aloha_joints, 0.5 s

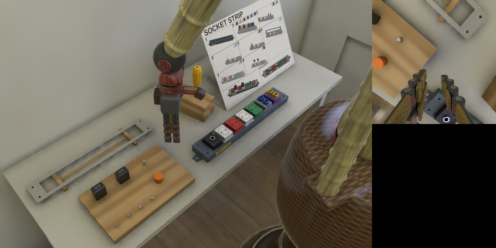R joints -45 19 42 92 -1 27 -14, 396 361 95, 0 -1 -100, 86 -50 1, 28. Torso joints 260. Base. Camera -268 649 879, 62 -31 -72, -44 -90 0
[-0.783, 0.325, 0.738, 1.614, -0.018, 0.463, -0.243, 0.21, 0.260, 0.000, 0.000, 0.000]

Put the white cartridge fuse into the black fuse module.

[-0.927, 0.467, 0.679, 1.448, -0.007, 0.539, -0.387, 0.21, 0.260, 0.000, 0.000, 0.000]
